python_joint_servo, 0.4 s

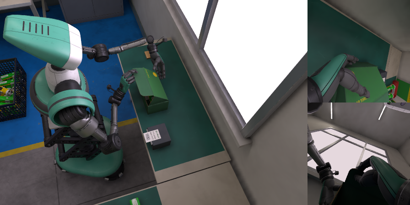R joints 31 23 -81 98 -115 -74 119, 420 68 201, 94 30 13, -14 1 99, 0, tips 17 42 123, 24 56 126, 9 53 125, -10 41 57, -21 40 51. L joints 48 13 -13 63 71 -91 59, 574 60 149, -40 -91 -14, -57 12 81, 96, tips 15 12 123, 21 -106 124, 4 -107 125, -13 -107 122, -27 -105 102. Torso joints 244. Base. Camera 180 -801 1323, 21 48 -85, 94 -34 4
right.servo_j([0.539, 0.409, -1.413, 1.707, -2.006, -1.290, 2.077])
right.gripper.move(0.000)
right.move_thumb(0.017, 0.042, 0.123)
right.move_index(0.024, 0.056, 0.126)
right.move_middle(0.009, 0.053, 0.125)
right.move_ring(-0.010, 0.041, 0.057)
right.move_little(-0.021, 0.040, 0.051)
left.servo_j([0.840, 0.222, -0.228, 1.100, 1.236, -1.591, 1.023])
left.gripper.move(0.096)
left.move_thumb(0.015, 0.012, 0.123)
left.move_index(0.021, -0.106, 0.124)
left.move_middle(0.004, -0.107, 0.125)
left.move_ring(-0.013, -0.107, 0.122)
left.move_little(-0.027, -0.105, 0.102)
torso.move(0.244)
base.move(0.000, 0.000, 0.000)

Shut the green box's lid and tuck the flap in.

right.servo_j([0.509, 0.401, -1.392, 1.686, -1.908, -1.244, 2.099])
right.move_thumb(0.017, 0.061, 0.114)
right.move_index(0.021, 0.042, 0.120)
right.move_middle(0.006, 0.042, 0.118)
right.move_ring(-0.010, 0.042, 0.056)
right.move_little(-0.022, 0.042, 0.051)
left.servo_j([0.803, 0.229, -0.221, 1.158, 1.230, -1.567, 1.012])
left.move_little(-0.029, -0.105, 0.102)
